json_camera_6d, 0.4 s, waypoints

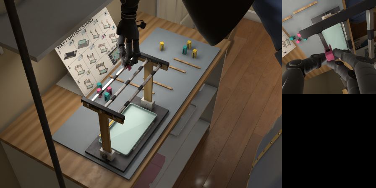R -61 -141 1515, -7 85 52, 54 47 -70, 5, tips 0 -17 176, 15 18 178, -15 4 176. Base. Camera 1318, 0 -70 -71
{"arm": {"position": [-0.061, -0.141, 1.515], "rotation": [0.841, -0.230, 0.490, 0.537, 0.473, -0.698], "gripper": 0.005, "thumb": [0.000, -0.017, 0.176], "index": [0.015, 0.018, 0.178], "middle": [-0.015, 0.004, 0.176]}, "base": [0.000, 0.000, 0.000]}

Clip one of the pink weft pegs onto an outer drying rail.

{"arm": {"position": [-0.061, -0.141, 1.515], "rotation": [0.842, -0.230, 0.489, 0.536, 0.469, -0.702], "gripper": 0.017, "thumb": [0.000, -0.024, 0.177], "index": [0.015, 0.025, 0.178], "middle": [-0.015, 0.015, 0.177]}, "base": [0.000, 0.000, -0.001]}
